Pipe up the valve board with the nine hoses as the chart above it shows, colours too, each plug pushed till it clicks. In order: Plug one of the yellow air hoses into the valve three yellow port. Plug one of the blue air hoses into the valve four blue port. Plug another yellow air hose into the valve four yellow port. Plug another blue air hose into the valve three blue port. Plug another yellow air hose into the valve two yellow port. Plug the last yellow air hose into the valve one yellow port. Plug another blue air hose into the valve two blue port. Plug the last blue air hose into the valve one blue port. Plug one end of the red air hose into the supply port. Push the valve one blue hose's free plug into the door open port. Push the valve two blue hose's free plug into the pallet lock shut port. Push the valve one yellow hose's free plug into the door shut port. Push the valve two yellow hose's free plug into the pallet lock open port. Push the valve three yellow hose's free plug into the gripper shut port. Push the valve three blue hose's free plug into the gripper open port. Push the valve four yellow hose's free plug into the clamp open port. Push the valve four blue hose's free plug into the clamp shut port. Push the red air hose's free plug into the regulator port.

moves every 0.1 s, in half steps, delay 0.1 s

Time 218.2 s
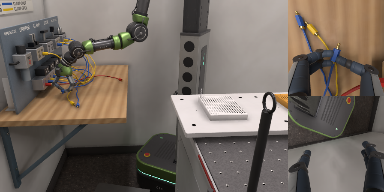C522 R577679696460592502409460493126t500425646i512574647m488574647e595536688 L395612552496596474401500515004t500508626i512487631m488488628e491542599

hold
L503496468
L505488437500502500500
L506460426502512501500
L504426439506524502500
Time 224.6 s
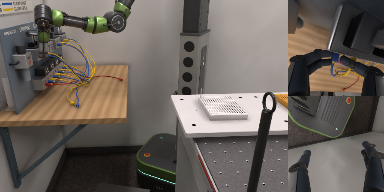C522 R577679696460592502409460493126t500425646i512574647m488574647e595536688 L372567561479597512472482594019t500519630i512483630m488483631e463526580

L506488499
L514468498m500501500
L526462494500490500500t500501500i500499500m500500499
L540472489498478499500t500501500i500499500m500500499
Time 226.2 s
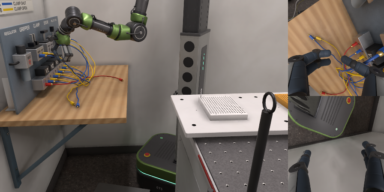C522 R577679696460592502409460493126t500425646i512574647m488574647e595536688 L398573551485598489414493550022t500520630i512481631m488481631e492541595

L534558483492454497500
L530564482492454497500
L527568483493452495500
L524570483495452497500
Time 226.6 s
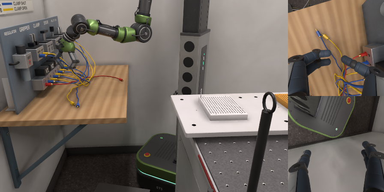C522 R577679696460592502409460493126t500425646i512574647m488574647e595536688 L403583547491598482403496525022t500520630i512481631m488481631e497543599

L523572482494452498500
L524572480492454497500
L524572480492454497500
L523572482492456497500
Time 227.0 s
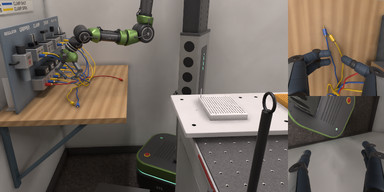C522 R577679696460592502409460493126t500425646i512574647m488574647e595536688 L407596544499597478400499497022t500520630i512481631m488481631e500543601

L519564484494460498500
L515548489494470498500
L510530493497480498500
L505514496498490499500
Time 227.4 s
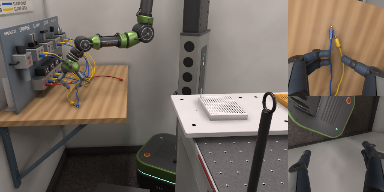C522 R577679696460592502409460493126t500425646i512574647m488574647e595536688 L410606541506597475403500476022t500520630i512481631m488481631e499543601

hold
hold
hold
L506498499
L511500495500498500500 B501501497
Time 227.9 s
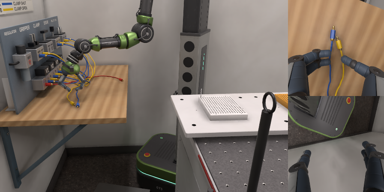C522 R577679696460592502409460493126t500425646i512574647m488574647e595536688 L411607540507597475404500473022t500520630i512481631m488481631e499543601

L521500488500496500500 B503502493
L530500479500494500500 B504503490
L539500473500494500500 B506503487
L548500468500492500500 B507504484
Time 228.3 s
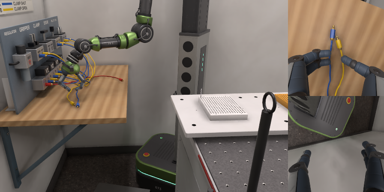C522 R577679695460592504408460495126t500425646i512574647m488574647e594536687 L410607541507597475404500473022t500520630i512481631m488481631e498543603

L556498463500492500500 B508505482
L562498458498490499500 B508506480
L568500453498490499500 B509506478
L570500449498488499500 B509506478
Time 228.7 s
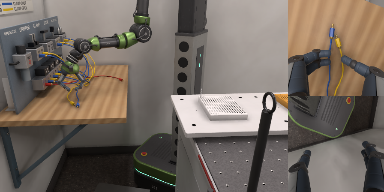C522 R575679694460592506408460501126t500425646i512574647m488574647e592536684 L410607542507597475404500474022t500520630i512481631m488481631e495544607

L570500449500488500500 B509506478
L571500452500488500500 B509506478
L569498456500490500500 B509505479
L565498458498490499500 B508505480
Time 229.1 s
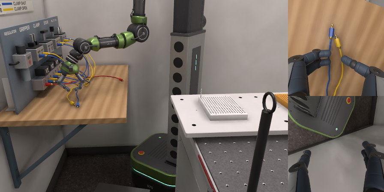C522 R574679692461592508409460507126t500425646i512574647m488574647e589536681 L409607542506597475404500473022t500520630i512481631m488481631e491544612

L559498461498492499500 B507505482
L550498464498492499500 B506504485
L541498470500494500500 B505503488
L532500479500494500500 B504502491
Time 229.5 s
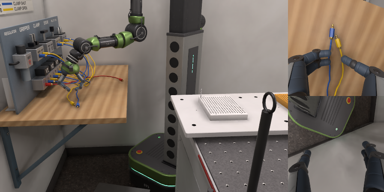C522 R572679690461592510409460511126t500425646i512574647m488574647e588536679 L410607541507597475404500473022t500520630i512481631m488481631e489544615

L522498486 B503502495
hold
hold
L503500500
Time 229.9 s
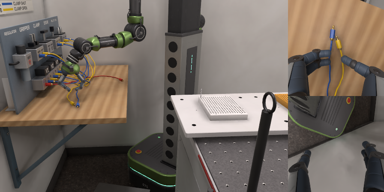C522 R572679690461592511409460512126t500425646i512574647m488574647e587536678 L411607541507597475404500473022t500520630i512481631m488481631e488544616

hold
hold
hold
L500500500500498500500
L499504492500492500500
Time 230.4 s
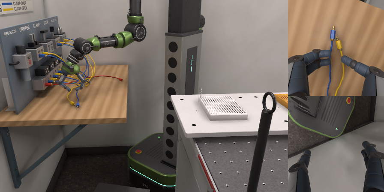C522 R572679690461592511409460512126t500425646i512574647m488574647e587536678 L411607540507597475404500473022t500520630i512481631m488481631e488544616

L496510482500482500500
L495516472500474500500
L494520467500468500500
L495518469500472500500
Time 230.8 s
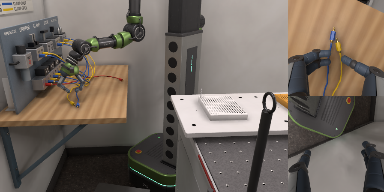C522 R572679690461592511409460512126t500425646i512574647m488574647e587536679 L410609537510597476407500463022t500520630i512481631m488481631e484544613

L496512478500480500500
L498506489
hold
L500498500498498499500
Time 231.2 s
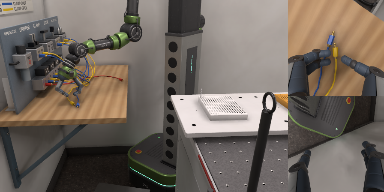C522 R572679690461592511409460512126t500425646i512574647m488574647e587536679 L410612534512597478412500452022t500520630i512481631m488481631e482544611

hold
hold
L502500501
L500512503
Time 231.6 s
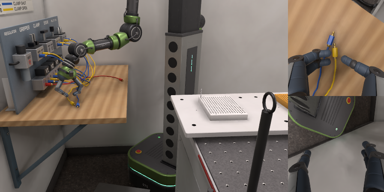C522 R572679690461592511409460512126t500425646i512574647m488574647e587536679 L410612534513597477412500452022t500520630i512481631m488481631e482544611

L501534506
L500546507
L501544506
L499536504
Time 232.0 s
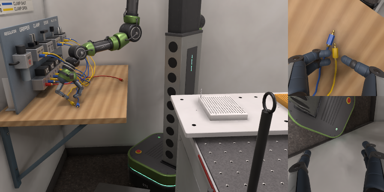C522 R572679690461592511409460512126t500425646i512574647m488574647e587536679 L410617534513596477412501452022t500520630i512481631m488481631e481543610

L499530502499500502500
L499522502
L502514501
hold
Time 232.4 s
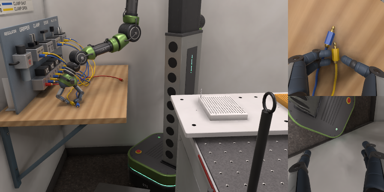C522 R572679690461592511409460512126t500425646i512574647m488574647e587536679 L409622534513596477412500452022t500520630i512481631m488481630e480543610

hold
Lt500495500i500505500m500504501
hold
Lt500495500i500505500m500504501
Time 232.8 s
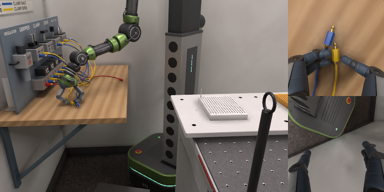C522 R572679690461592511409460512126t500425646i512574647m488574647e587536679 L409622534513597477412500452018t500518630i512483631m488482630e480543610

Lt500495500i500505500m500505501
Lt500495500i500505500m500505500
Lt500500499i500500499m500505500
Lt500502500i500499499m500505500
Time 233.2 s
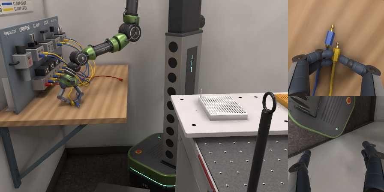C522 R572679690461592511409460512126t500425646i512574647m488574647e587536679 L410622534513597477412500452009t500513630i512487632m488485630e480543610

Lm500505500
Lm500505500
Lt500499500m500501500
Lt500491495i500506497m500505497
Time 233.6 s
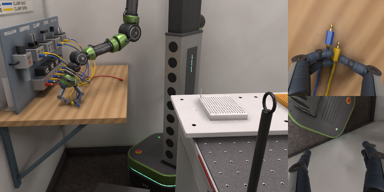C522 R572679690461592511409460512126t500425646i512574647m488574647e587536679 L410622534513597477412500452011t500515630i512486630m488488631e480543610

Lt500484490i500512494m500511494
L498498499t500487492i500510495m500510495
L498492499i500511494m500510495
L498480499t500491494i500512493m500510495
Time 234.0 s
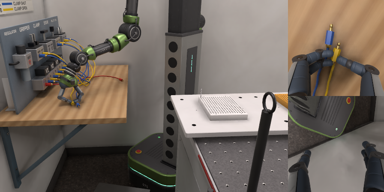C522 R572679690461592511409460512126t500425646i512574647m488574647e587536678 L410622534513597477412500452004t500509626i512487631m488488630e480543610

L500466500t500490494m500511495
L500454503i500513493
L502450504
L502460504t500489493m500511494
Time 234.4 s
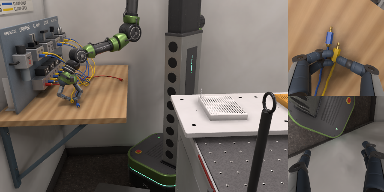C522 R572679690461592511409460512126t500425646i512574647m488574647e587536678 L409616534512596477412500452003t500509626i512487631m488489630e482544611

L502476501
L500490500
hold
hold
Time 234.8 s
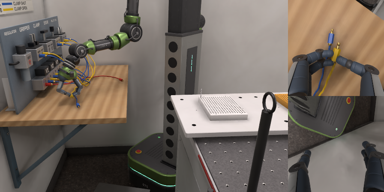C522 R572679690461592511409460512126t500425646i512574647m488574647e587536678 L409613534512596477412500452003t500509626i512487631m488489630e482544611

hold
hold
hold
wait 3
L507474515502510501500
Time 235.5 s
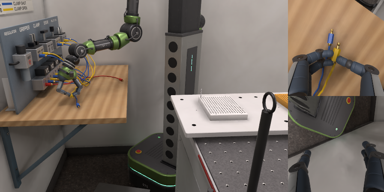C522 R572679690461592511409460512126t500425646i512574647m488574647e587536678 L409612534512596477412500452003t500509626i512487631m488489631e482544611

L514448532503522502500
L522420548503534502500
L529404560505542503500t500488493i500514492m500512493
L530394565504546505500t500487491i500516491m500514492
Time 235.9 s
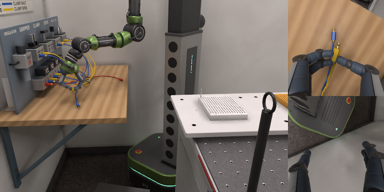C522 R572679690461592511409460512126t500425646i512574647m488574647e587536678 L412602541507597477406499467003t500509626i512487631m488489631e489544617

L530392568505548506500t500485489i500517489m500515490
L528392567507548505500t500484488i500518489m500516490
L528392567507548505500
L522398565505548503500
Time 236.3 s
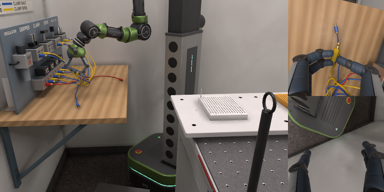C522 R572679690461592511409460512126t500425646i512574647m488574647e587536678 L417583552498598479400496494003t500508626i512487631m488490630e496543625

L517408566505548503500
L506424563505548503500
L495440563508548503500
L481456560508548503500
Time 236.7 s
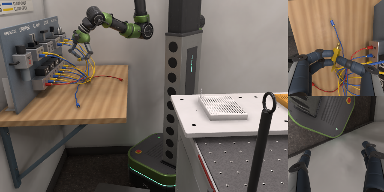C522 R572679690461592511409460512126t500425646i512574647m488574647e587536678 L419569563490598483403494522003t500508626i512487631m488490630e499543627

L470468560508550503500
L461482561507550505500
L454492561507548505500
L450498560507548505500
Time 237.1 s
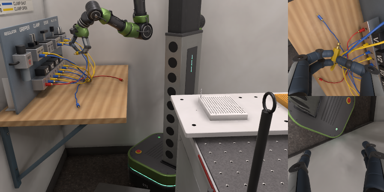C522 R572679690461592511409460512126t500425646i512574647m488574647e587536678 L413565573484598490413491548003t500508626i512487631m488490630e497543625

L447500558507548505500
L445502559507548505500t500486490i500517490m500514491
L445504559507548505500i500516490m500513491
L445504559507548505500t500488492i500515491m500512492
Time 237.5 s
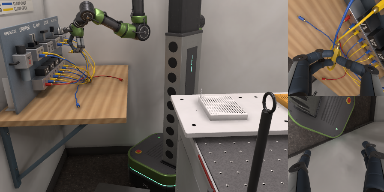C522 R572679690461592511409460512126t500425646i512574647m488574647e587536679 L404566584480598498430487570003t500508626i512487631m488490630e492544620

L445502559505548506500
L445502559505548506500t500486490i500517490m500514491
L445502559507548505500i500516490
L445502559507548505500t500488493i500514492m500511493
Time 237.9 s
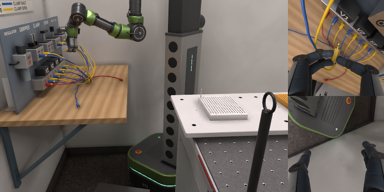C522 R572679690461592511409460512126t500425646i512574647m488574647e587536679 L395566594478597507453483587003t500508626i512487631m488490631e486544615

L446502555507546505500
L447502543505536503500t500489493
L449502530503526502500
L466500517
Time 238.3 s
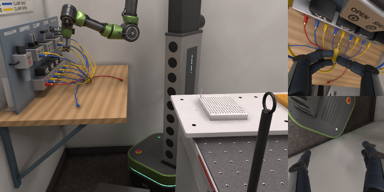C522 R572679690461592511409460512126t500425646i512574647m488574647e587536679 L386567602478597515474480594003t500509626i512487631m488490631e477543612

hold
L496498502
hold
hold
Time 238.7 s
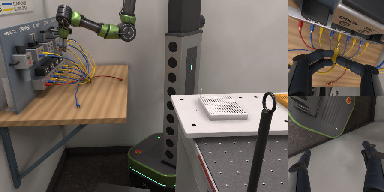C522 R572679690461592511409460512126t500425646i512574647m488574647e587536679 L383567603479596516477479595003t500509626i512487631m488490631e474543611

L481498499499498504500
L461498497500498507500
L451498497
L455500497
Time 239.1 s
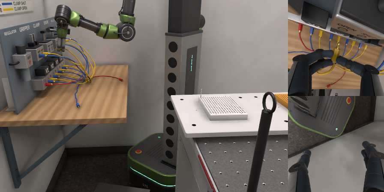C522 R572679690461592511409460512126t500425646i512574647m488574647e587536679 L378567603476596515476479595003t500509626i512487631m488490631e472542610

L465498497500498503500
L474498499
L481498499
L483498500499500502500
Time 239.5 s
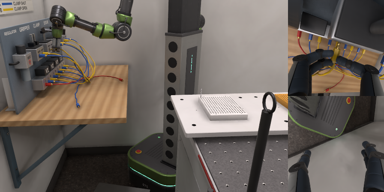C522 R572679690461592511409460512126t500425646i512574647m488574647e587536679 L373567602475596516476478595003t500509626i512487631m488490631e468541608

L484498498
L483498500t500487492i500515492m500513492
L480498498t500486490i500517490m500514490
L481498499t500484488i500518489m500516489
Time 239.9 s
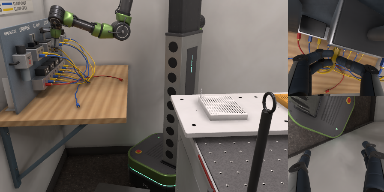C522 R572679690461592511409460512126t500425646i512574647m488574647e587536679 L371567602475596515476479595003t500508626i512487631m488489631e466541608

L480498498
L477498498
L474496499
L474498499
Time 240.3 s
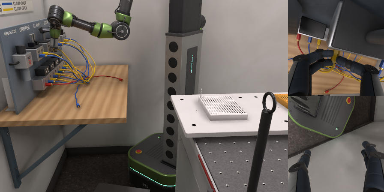C522 R572679690461592511409460512126t500425646i512574647m488574647e587536679 L370567602475596515476479595003t500508626i512487631m488489631e464540608

L480496498
hold
L487496498
L496496499
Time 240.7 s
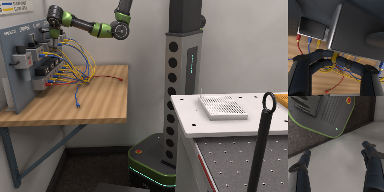C522 R573679690461591511409460512126t500425646i512574647m488574647e587536678 L370567602475596515476479595003t500508626i512487631m488489631e464540607

L503496500
L507496500
L509496501
hold
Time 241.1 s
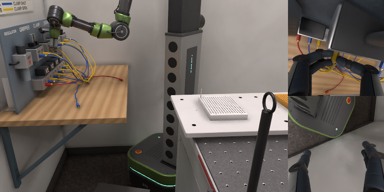C522 R572679690461592511409460512126t500425646i512574647m488574647e587536678 L370567602475596515476479595003t500508626i512487631m488489631e466541608

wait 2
L504498501t500486490i500517489m500514490
L502498501t500494497i500509494m500507495
L500498500t500505502i500500498m500497499
Lt500509503i500497499m500494499
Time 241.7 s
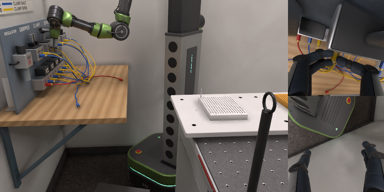C522 R572679690461592511409460512126t500425646i512574647m488574647e587536679 L370567602475596515476479595005t500509626i512487631m488487632e465541608

Lt500510504i500496500m500495499
Lt500509504i500496500
Lt500503501i500498500
L504496501m500501500
